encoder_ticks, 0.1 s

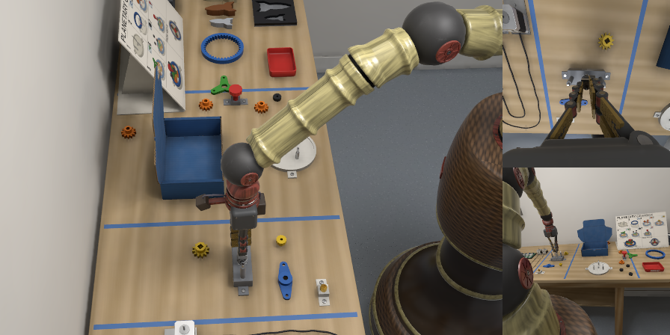R joints -40 44 22 61 0 53 -167, 598 474 898, 0 0 -100, 45 -89 0, 13. Torso joints 246. Camera 334 1213 2105, 20 -61 -77, -94 -33 2
1595,2547,2293,2745,2046,2651,147,13,246

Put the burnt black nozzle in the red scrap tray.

1595,2541,2292,2747,2046,2656,149,0,246
